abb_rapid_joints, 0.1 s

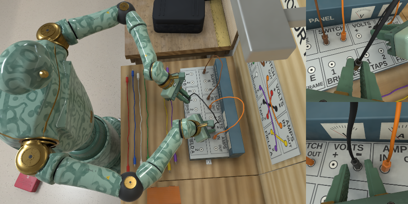R joints 92 23 -102 75 62 -49 71, 704 -97 79, 67 20 -72, 28 -96 0, 26. L joints 98 26 -99 100 63 -62 79, 608 18 150, 62 -34 -70, -48 -88 0, 12. Torso joints 282. Base. Camera 513 -391 1109, -5 39 -92, 100 -6 -8
T_ROB_R: MoveAbsJ [91.9,23.4,-102.3,74.7,61.9,-48.7,70.7], vmax, fine, tool0;
T_ROB_R: g_MoveTo 25.9;
T_ROB_L: MoveAbsJ [97.7,26.2,-99.0,100.2,63.3,-61.9,79.2], vmax, fine, tool0;
T_ROB_L: g_MoveTo 11.9;
Set_torso [281.9];
Set_base [0.0,0.0,0.0];

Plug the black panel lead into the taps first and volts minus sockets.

T_ROB_R: MoveAbsJ [94.8,26.9,-102.3,82.1,65.4,-53.8,71.5], vmax, fine, tool0;
T_ROB_L: MoveAbsJ [97.6,26.2,-99.0,100.2,63.3,-62.0,79.3], vmax, fine, tool0;
T_ROB_L: g_MoveTo 0.0;
Set_base [-0.1,0.0,0.0];
